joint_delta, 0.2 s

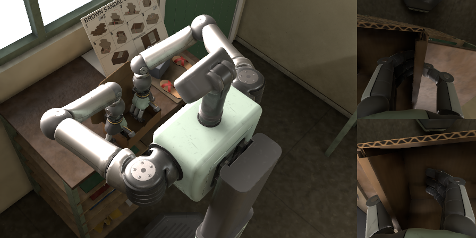R joints 84 32 -112 101 -69 -11 65, 475 -174 861, 0 -5 -100, -6 100 -5, 52, tips 0 -41 145, 23 27 145, 0 29 145, -23 28 145. L joints 84 10 -111 95 -69 -10 88, 460 9 867, 4 0 -100, -7 100 0, 4, tips 0 10 142, 23 -11 145, 0 -11 145, -23 -11 145. Torso joints 815. Base. Camera -274 608 2348, 34 -47 -81, -74 -67 8

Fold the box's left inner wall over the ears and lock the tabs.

R493490493489498496502501t500502500i500503501m500502501r500504502 L511498491555494416555496t500484492i500509496m500509496r500510496 B500500500
